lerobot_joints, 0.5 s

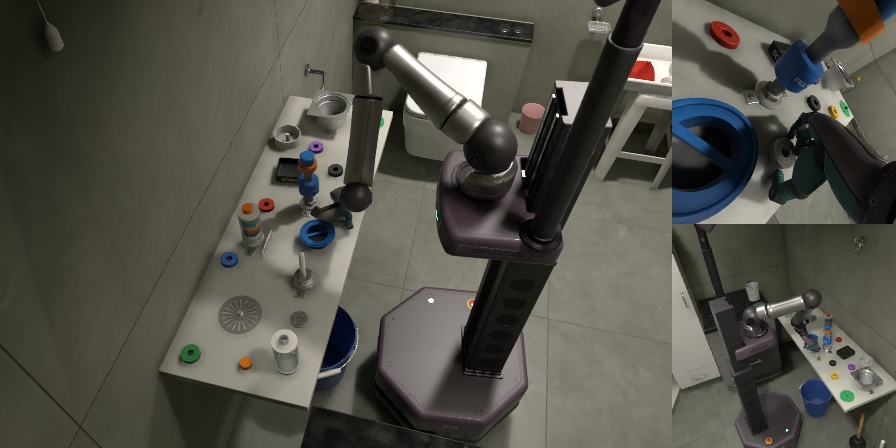R joints 35 73 40 122 62 -75 -26, 395 -78 821, -10 -5 -99, 46 -89 0, 34, tips 16 13 109, 15 80 110, 6 44 73, -10 40 64, -22 40 56. Torso joints 784. Base. Camera 285 961 2070, 8 -63 -77, -99 -12 0
{"j1.pos": 35.4, "j2.pos": 73.4, "j3.pos": 40.0, "j4.pos": 122.4, "j5.pos": 62.1, "j6.pos": -75.1, "j7.pos": -25.6, "grip.pos": 35, "thumb_x.pos": 15.6, "thumb_y.pos": 13.3, "thumb_z.pos": 109.5, "index_x.pos": 15.4, "index_y.pos": 80.1, "index_z.pos": 110.4, "middle_x.pos": 6.0, "middle_y.pos": 43.7, "middle_z.pos": 72.9, "ring_x.pos": -9.6, "ring_y.pos": 40.3, "ring_z.pos": 64.4, "little_x.pos": -21.9, "little_y.pos": 39.6, "little_z.pos": 56.2, "t1.pos": 784.3, "forward.pos": 0.0, "left.pos": 0.0, "turn_left.pos": 0.0}

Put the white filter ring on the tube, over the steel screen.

{"j1.pos": 43.8, "j2.pos": 76.2, "j3.pos": 36.2, "j4.pos": 131.1, "j5.pos": 34.7, "j6.pos": -75.2, "j7.pos": -4.8, "grip.pos": 35, "thumb_x.pos": 15.5, "thumb_y.pos": 13.9, "thumb_z.pos": 109.6, "index_x.pos": 15.2, "index_y.pos": 79.6, "index_z.pos": 109.8, "middle_x.pos": 6.0, "middle_y.pos": 43.8, "middle_z.pos": 74.3, "ring_x.pos": -9.6, "ring_y.pos": 40.1, "ring_z.pos": 65.9, "little_x.pos": -21.0, "little_y.pos": 39.6, "little_z.pos": 59.1, "t1.pos": 783.2, "forward.pos": -0.1, "left.pos": 0.1, "turn_left.pos": 0.0}
